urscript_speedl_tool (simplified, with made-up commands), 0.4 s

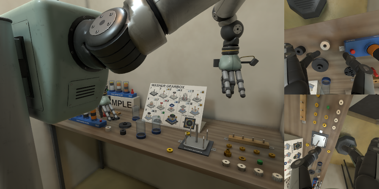R 338 151 652, 0 100 -1, -21 -1 -98, 56, tips 0 -38 145, 23 101 131, 0 35 147, -23 102 129. L -260 380 1027, 1 100 -3, -69 3 73, 61, tips 0 40 145, 23 -100 131, 0 -39 147, -23 -102 129. Base. Camera 1291, -1 22 97, 100 3 0

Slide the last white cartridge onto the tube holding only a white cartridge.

right: speedl(in_tool([0.001, 0.000, 0.000, 0.00, 0.00, 0.00]), a=5)
right: rq_move(142)
right: set_thumb([0.000, 0.000, 0.000])
right: set_index([0.000, 0.000, 0.000])
right: set_middle([0.000, 0.000, 0.000])
right: set_ring([0.000, 0.000, 0.000])
left: speedl(in_tool([-0.005, -0.046, 0.046, 0.03, 0.01, 0.62]), a=5)
left: rq_move(130)
left: set_thumb([0.000, 0.000, 0.000])
left: set_index([0.000, 0.000, 0.000])
left: set_middle([0.000, 0.000, 0.000])
left: set_ring([0.000, 0.000, 0.000])
set_base([0.000, 0.000, 0.000])
